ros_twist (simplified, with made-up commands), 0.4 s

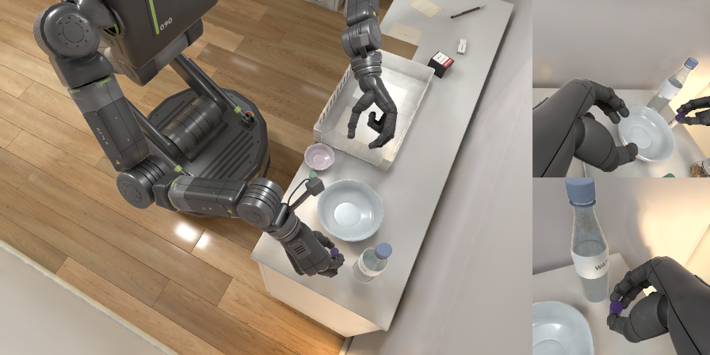R 684 -170 72, 28 46 -84, 86 -50 1, 13, tips 15 31 125, 24 59 126, 6 59 126, -10 42 60, -21 40 55. L 589 62 142, 12 -84 -53, -99 -14 0, 35, tips 15 -22 124, 24 -72 125, 6 -72 125, -10 -40 66, -21 -39 60. Camera 724 -383 880, -30 29 -91, 77 64 -5

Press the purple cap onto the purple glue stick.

right_twist: {linear: {x: -0.001, y: 0.002, z: 0.028}, angular: {x: 0.00, y: 0.00, z: 0.00}}
right_gripper: {position: 0.019}
right_thumb: {thumb_x: 0.000, thumb_y: -0.010, thumb_z: 0.001}
right_index: {index_x: 0.001, index_y: 0.012, index_z: 0.000}
right_middle: {middle_x: 0.000, middle_y: 0.013, middle_z: 0.001}
right_ring: {ring_x: 0.000, ring_y: 0.000, ring_z: 0.000}
right_little: {little_x: 0.000, little_y: 0.000, little_z: 0.000}
left_twist: {linear: {x: 0.000, y: 0.000, z: 0.000}, angular: {x: 0.00, y: 0.00, z: 0.00}}
left_gripper: {position: 0.035}
left_thumb: {thumb_x: 0.000, thumb_y: 0.000, thumb_z: 0.000}
left_index: {index_x: 0.000, index_y: 0.000, index_z: 0.000}
left_middle: {middle_x: 0.000, middle_y: 0.000, middle_z: 0.000}
left_ring: {ring_x: 0.000, ring_y: 0.000, ring_z: 0.000}
left_little: {little_x: 0.000, little_y: 0.000, little_z: 0.000}
